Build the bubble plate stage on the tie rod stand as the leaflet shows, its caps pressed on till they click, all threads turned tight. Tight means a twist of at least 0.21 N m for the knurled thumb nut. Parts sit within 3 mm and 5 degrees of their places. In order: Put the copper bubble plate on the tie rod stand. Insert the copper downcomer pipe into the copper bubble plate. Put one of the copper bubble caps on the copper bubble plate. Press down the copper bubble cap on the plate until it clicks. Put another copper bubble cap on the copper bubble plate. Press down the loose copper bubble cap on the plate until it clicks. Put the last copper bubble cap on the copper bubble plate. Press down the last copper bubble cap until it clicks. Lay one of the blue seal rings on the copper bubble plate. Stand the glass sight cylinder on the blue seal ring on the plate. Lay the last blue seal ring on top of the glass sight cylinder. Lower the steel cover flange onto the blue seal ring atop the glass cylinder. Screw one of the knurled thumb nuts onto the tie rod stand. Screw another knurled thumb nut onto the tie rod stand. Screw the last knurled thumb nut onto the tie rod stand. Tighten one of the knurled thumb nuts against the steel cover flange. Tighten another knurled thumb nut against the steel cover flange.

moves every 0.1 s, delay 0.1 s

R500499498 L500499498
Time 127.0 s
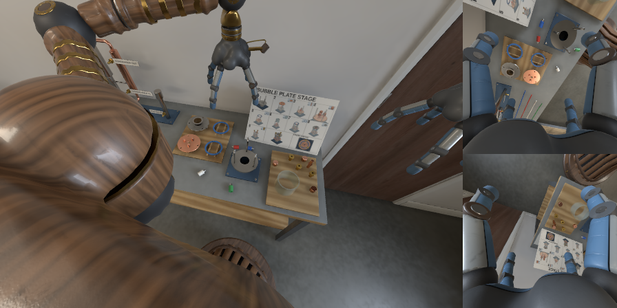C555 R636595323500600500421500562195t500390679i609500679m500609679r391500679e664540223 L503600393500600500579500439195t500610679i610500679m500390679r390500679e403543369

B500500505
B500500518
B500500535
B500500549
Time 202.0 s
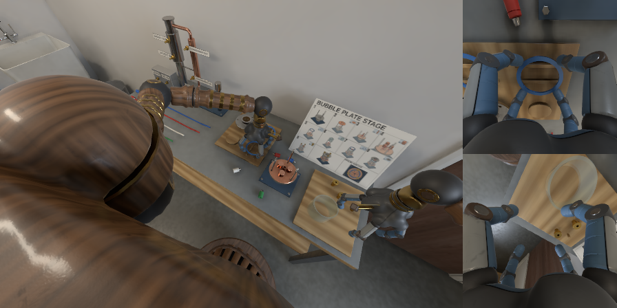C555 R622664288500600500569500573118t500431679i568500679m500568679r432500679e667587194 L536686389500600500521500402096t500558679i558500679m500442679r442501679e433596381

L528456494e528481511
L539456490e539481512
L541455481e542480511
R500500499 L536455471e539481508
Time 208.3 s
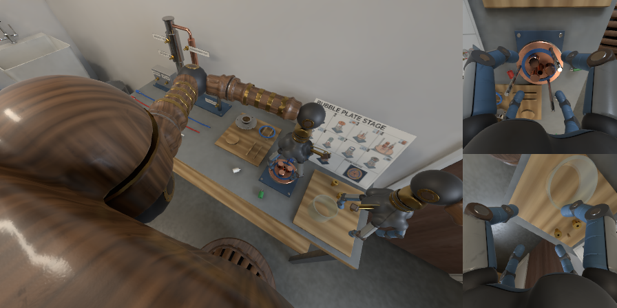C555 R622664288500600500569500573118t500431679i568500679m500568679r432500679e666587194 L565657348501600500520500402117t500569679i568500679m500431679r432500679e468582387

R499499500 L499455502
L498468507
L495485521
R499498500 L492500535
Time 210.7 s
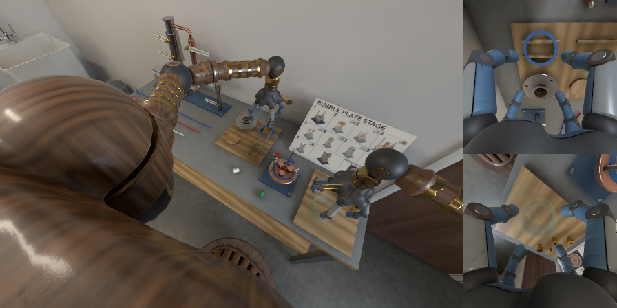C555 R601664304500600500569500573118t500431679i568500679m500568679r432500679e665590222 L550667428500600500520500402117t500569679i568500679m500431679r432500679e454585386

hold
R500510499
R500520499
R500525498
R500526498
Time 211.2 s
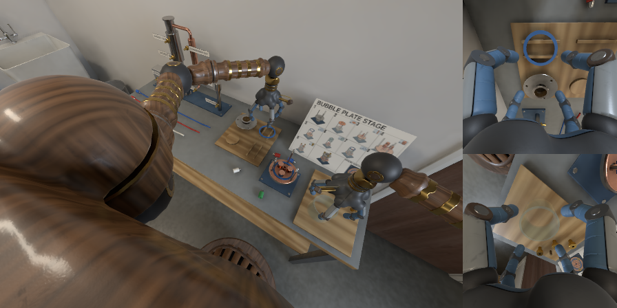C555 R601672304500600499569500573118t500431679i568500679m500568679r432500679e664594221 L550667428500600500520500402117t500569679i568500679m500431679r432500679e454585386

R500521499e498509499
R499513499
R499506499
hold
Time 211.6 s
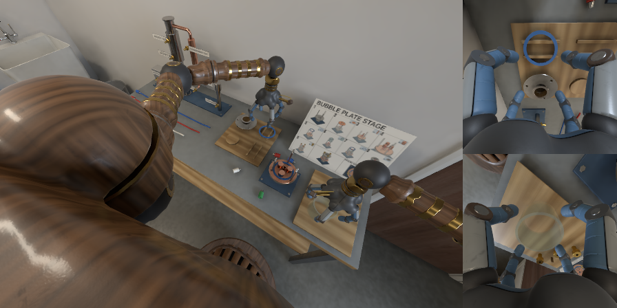C555 R601679304500600499569500573118t500431679i568500679m500568679r432500679e663597221 L550667428500600500520500402117t500569679i568500679m500431679r432500679e454585386

hold
Rt500503500i497500500m500497500r503500500
Rt500508500i492500500m500492500r508500500
Rt500512500i488500500m500488500r512500500
Rt500512500i488500500m500488500r512500500
Rt500503499i496500499m500496499r505500499
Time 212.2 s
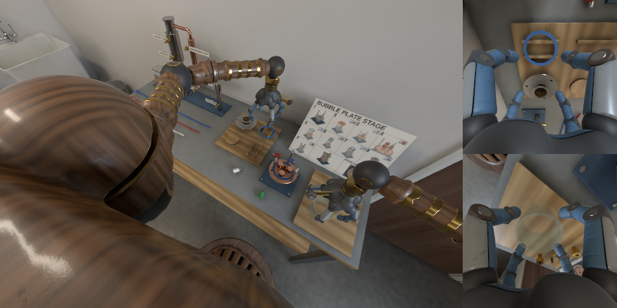C555 R601679304500600500569500573099t500441679i560500679m500559679r440500679e663597221 L550667428500600500520500402117t500569679i568500679m500431679r432500679e454585386

Rt500506498i491500498m500491497r510500497
Rt500511497i485500496m500484496r516500496
Rt500513497i482500496m500482496r518500495
R500499498i483500496m500483496
Rr517500496
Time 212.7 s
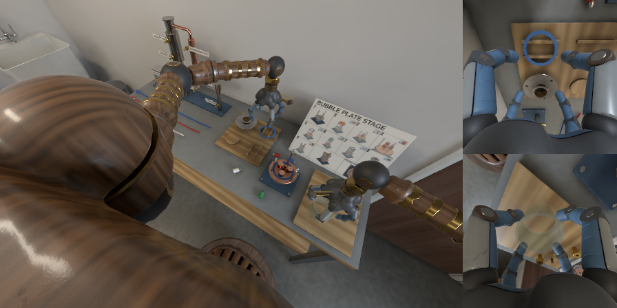C555 R601679303500600500569500573093t500443678i556500678m500556678r444500678e663597220 L550667428500600500520500402117t500569679i568500679m500431679r432500679e454585386

hold
hold
R500490499
R500479500
R499464500500501500500
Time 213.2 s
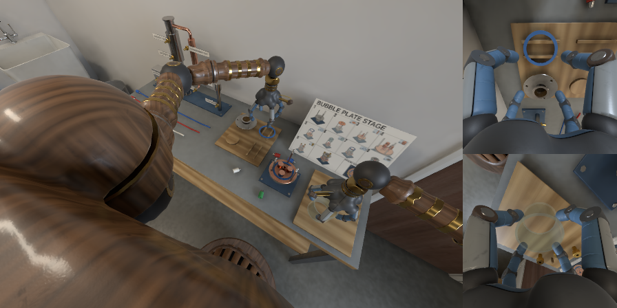C555 R601676303500600500569500572093t500443678i556500678m500556678r444500678e663595220 L550667428500600500520500402117t500569679i568500679m500431679r432500679e454585386

R497451501e506476506
R491447509500501500500e503472519
R484450518500501500500e497475533
R478452525500502500500e493477541
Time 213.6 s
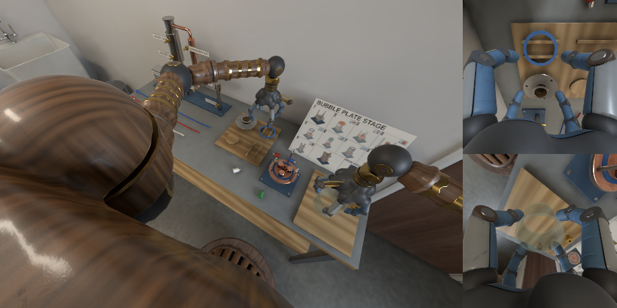C555 R600658306500600500570500572093t500443678i556500678m500556678r444500678e664587224 L550667428500600500520500402117t500569679i568500679m500431679r432500679e454585387

R475453529e491476543
R474455531500501500500e487475546
R472457532500502500500e484476546
R471460533e480479546
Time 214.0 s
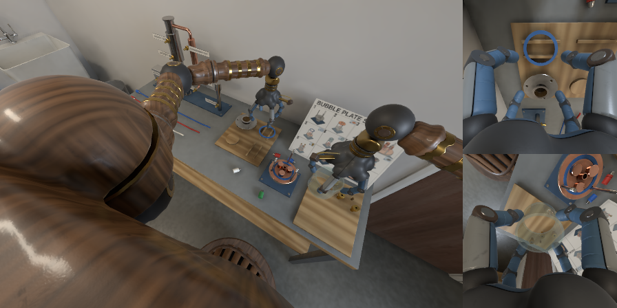C555 R590638318500600500572500570093t500443678i556500678m500556678r444500678e661576243 L550667427500600500520500402117t500569679i568500679m500431679r432500679e454585386

R470463535500501500500e476478547
R467470538500502500500e473482546 Le506500501
R467477538e470486544
R471486533501501500500e473492536
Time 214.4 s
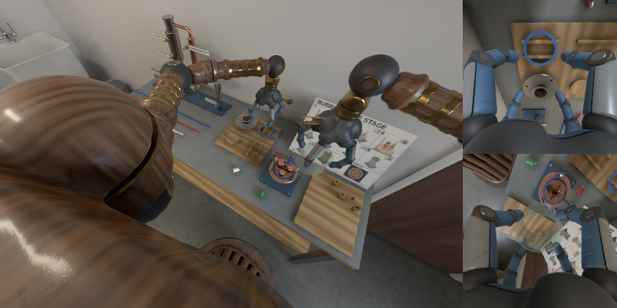C555 R574620337500600499574501568093t500443678i556500678m500556678r444500678e647564269 L550667427500600500520500402117t500569679i568500679m500431679r432500679e454584386

R477497525e479499526
R487512515502501500500e488507514
R496526505e495516505
R501530499e500519500 Le504505500
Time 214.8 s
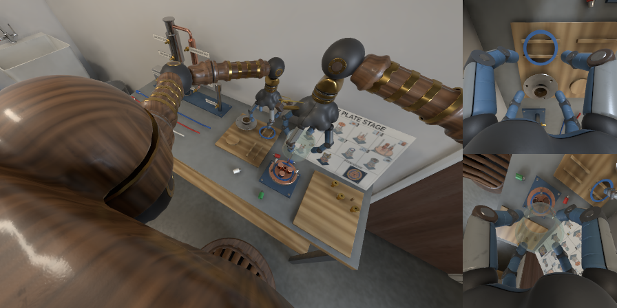C555 R566621347500600499575500567093t500443678i556500678m500556678r444500678e641565276 L551668427500600500520500402117t500569679i568500679m500431679r432500679e455585386

R501524498i484499496m499484496r517499496e501515498
R500518498e500512499
R500513498e499510500 L499500498
Re500505500
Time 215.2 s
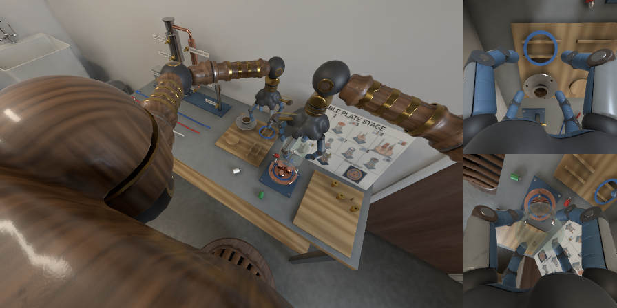C555 R565634347500600500575500566093t500443678i556500678m500556678r444500678e641572276 L550668427500600500520500402117t500569679i568500679m500431679r432500679e454585386

R500500499
hold
hold
hold
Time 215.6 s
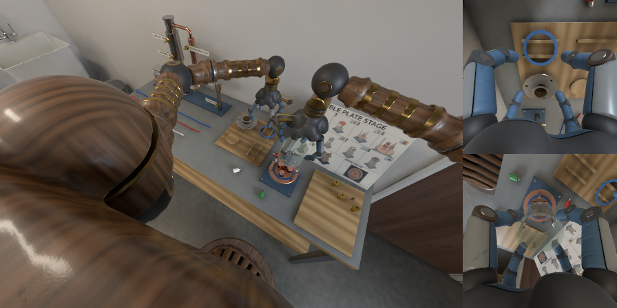C555 R565634347500600500575500567093t500443678i556500678m500556678r444500678e641571276 L550667427500600500520500402117t500569679i568500679m500431679r432500679e454585386

hold
hold
R501498498
R501498497
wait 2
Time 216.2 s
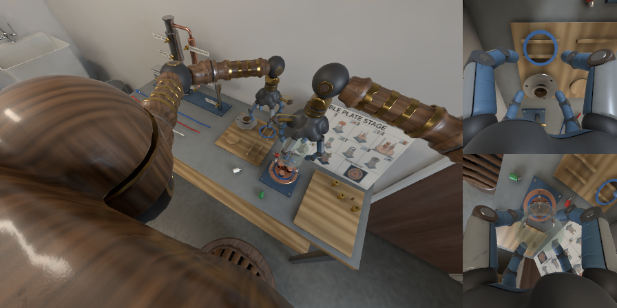C555 R566634347500600500575500566093t500443678i556500678m500556678r444500678e641571275 L550667427500600500520500402117t500569679i568500679m500431679r432500679e454585386

hold
R500502498
R500505498
R500506498
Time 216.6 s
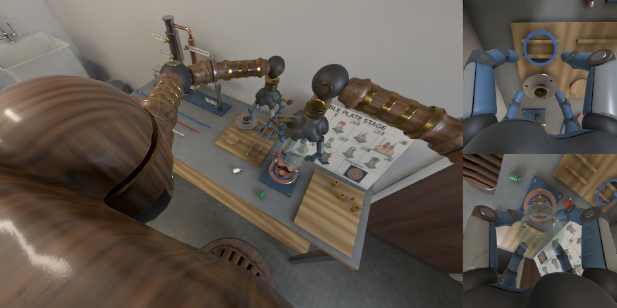C555 R566635347500600500575500566093t500443678i556500678m500556678r444500678e641572275 L550667427500600500520500402117t500569679i568500679m500431679r432500679e454585386

R500508499
R500512499
R500518498e499509500
R500525498e499513499
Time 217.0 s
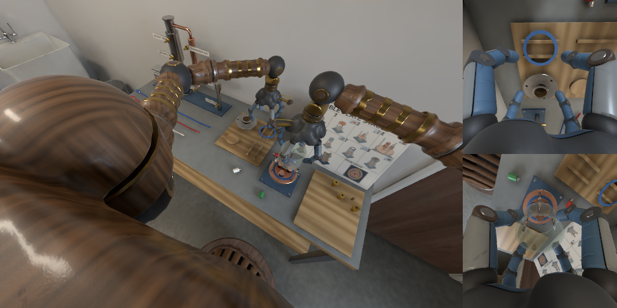C555 R566641347500600500575500566093t500443678i556500678m500556678r444500678e641575275 L550667427500600500520500402117t500569679i568500679m500431679r432500679e454585386

R500530498e498518499
R500533498e498518499
R500531498e498517499
R500523498e498514499
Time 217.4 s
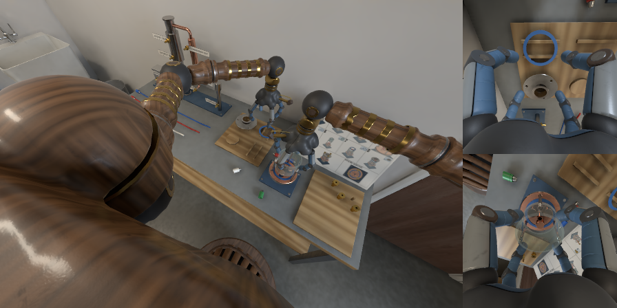C555 R566654347500600500575500566093t500443678i556500678m500556678r444500678e640581275 L550667427500600500520500402117t500569679i568500679m500431679r432500679e454585386

R500515498
R500510499
R500507498
hold
